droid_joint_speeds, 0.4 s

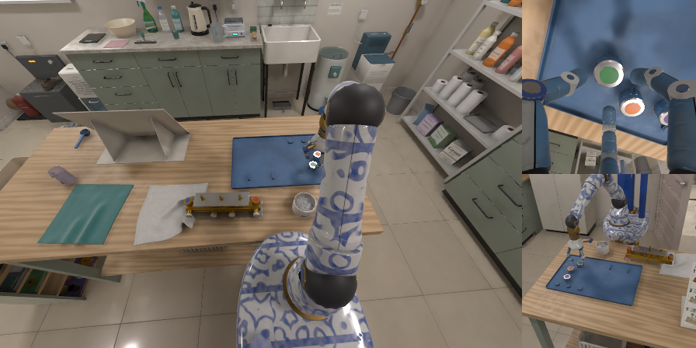R joints 8 37 -11 94 9 50 -21, 540 -138 947, 0 1 -100, 100 -4 0, 54, tips 0 -35 147, 30 17 147, -30 17 146. Torso joints 574. Base. Head -4 54. Camera 13 146 1588, 59 -4 -81, -7 -100 0

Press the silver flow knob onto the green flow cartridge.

[0.01, 0.07, 0.02, 0.04, 0.01, -0.11, -0.01, 0.62, 0.000, 0.000, 0.000, 0.000, 0.000, 0.000, 0.000, 0.000, 0.000, 0.000, 0.000, 0.000, 0.000, 0.00, 0.00]
